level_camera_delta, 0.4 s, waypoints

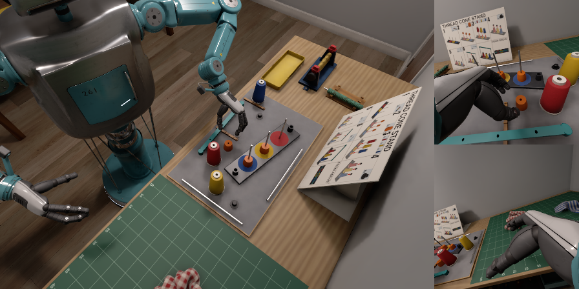R -361 651 269, 75 50 42, 49 0 -87, 96, tips 15 -12 123, 21 106 124, 4 106 125. L 52 772 574, -14 88 -45, -95 0 30, 48, tips 15 -15 124, 21 -79 125, 4 -79 125. Base. Camera 860, 1 84 55, 100 -1 0

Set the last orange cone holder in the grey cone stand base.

R500500500500500500500 L516505507502515500501t500501500i500500500m500500500 B500500500
